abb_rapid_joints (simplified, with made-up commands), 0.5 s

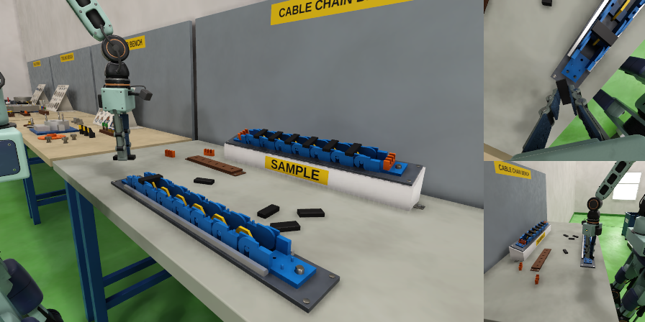R joints -59 28 -44 134 40 31 23, 350 123 91, 0 1 -100, -64 -77 -1, 22. Torso joints 426. Base. Camera 39 -666 282, 69 68 -26, 70 -71 2
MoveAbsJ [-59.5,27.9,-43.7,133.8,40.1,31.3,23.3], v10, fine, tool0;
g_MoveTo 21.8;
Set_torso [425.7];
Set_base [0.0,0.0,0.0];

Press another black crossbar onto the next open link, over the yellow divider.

MoveAbsJ [-31.4,23.6,-37.4,137.3,32.9,27.5,-18.0], v300, fine, tool0;
g_MoveTo 0.0;
Set_base [0.1,0.0,0.0];
